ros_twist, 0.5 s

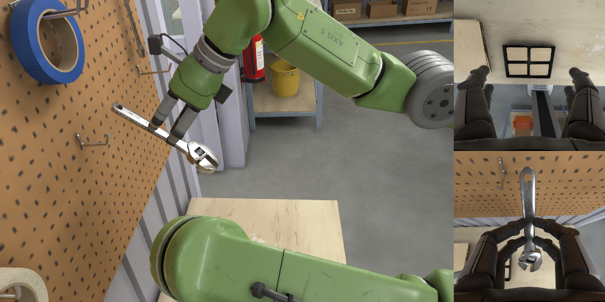R 813 -90 540, 64 0 -77, 0 -100 0, 6, tips 18 -10 145, 18 13 145, -18 12 145, -18 -12 145. L 682 197 328, 0 0 -100, 0 -100 0, 126, tips 18 74 147, 18 -74 147, -18 -74 147, -18 74 147. Camera 600 391 845, 18 -79 -58, -98 -14 -11

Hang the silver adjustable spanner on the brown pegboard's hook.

right_twist: {linear: {x: -0.011, y: 0.073, z: -0.013}, angular: {x: 0.00, y: 0.00, z: 0.00}}
right_gripper: {position: 0.000}
right_thumb: {thumb_x: 0.000, thumb_y: 0.000, thumb_z: 0.000}
right_index: {index_x: 0.000, index_y: 0.000, index_z: 0.000}
right_middle: {middle_x: 0.000, middle_y: 0.000, middle_z: 0.000}
right_ring: {ring_x: 0.000, ring_y: 0.000, ring_z: 0.000}
left_twist: {linear: {x: 0.000, y: 0.001, z: 0.000}, angular: {x: 0.00, y: 0.00, z: 0.00}}
left_gripper: {position: 0.126}
left_thumb: {thumb_x: 0.000, thumb_y: 0.000, thumb_z: 0.000}
left_index: {index_x: 0.000, index_y: 0.000, index_z: 0.000}
left_middle: {middle_x: 0.000, middle_y: 0.000, middle_z: 0.000}
left_ring: {ring_x: 0.000, ring_y: 0.000, ring_z: 0.000}
